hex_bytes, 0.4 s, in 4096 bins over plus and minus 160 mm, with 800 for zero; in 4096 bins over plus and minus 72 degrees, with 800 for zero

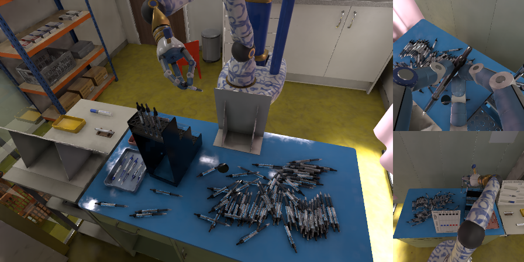R -65 397 557, 35 55 -76, -86 50 -3, 6, tips 0 -16 147, 5 6 146, -9 5 144. Base. Camera 858, -5 73 68, 100 7 0

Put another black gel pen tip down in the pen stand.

9F0AF75E28D89CB58AFFF800800800800800800800800800800800800
